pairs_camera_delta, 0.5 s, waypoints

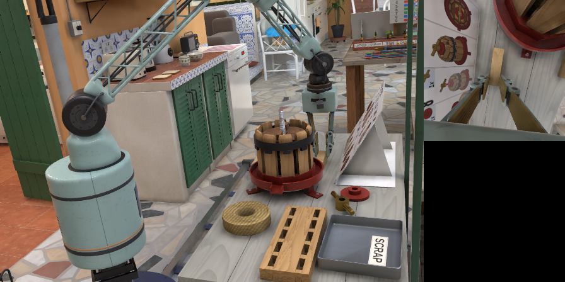R 424 34 1684, 12 94 33, -92 -1 38, 29. Base. Camera 690, -13 -94 -33

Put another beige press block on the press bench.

position x=+0 y=+1 z=+0 rotation rx=-0.1 ry=+0.0 rz=+0.0 grip=+11
